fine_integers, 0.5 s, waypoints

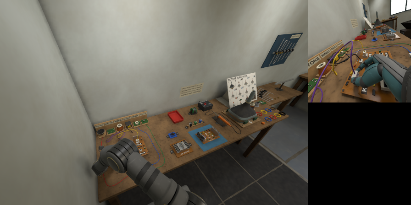R 572 151 808, 85 -2 -52, -7 -99 -9, 9, tips 13 24 104, 15 53 106, 5 38 53. Base. Camera 20 126 1544, 74 -31 -59, -39 -92 0
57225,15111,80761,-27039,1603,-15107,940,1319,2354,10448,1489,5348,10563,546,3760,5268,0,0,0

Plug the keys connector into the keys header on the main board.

57149,15148,80759,-29930,1753,-8879,0,1451,3956,9963,1605,3735,9977,546,3762,5258,8,-2,-5
